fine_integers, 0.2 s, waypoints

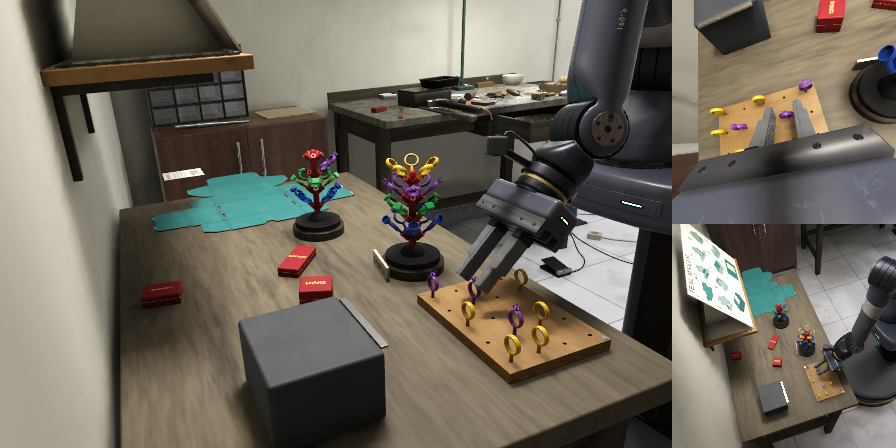R 519 122 853, 69 -6 -72, -9 -100 0, 27. Base. Camera 918 552 1151, -41 -84 -36, -89 46 -6
51891,12224,85350,28789,-1353,11684,2715,0,0,0

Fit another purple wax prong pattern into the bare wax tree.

51915,12205,84484,28787,-1360,11691,2715,2,0,0
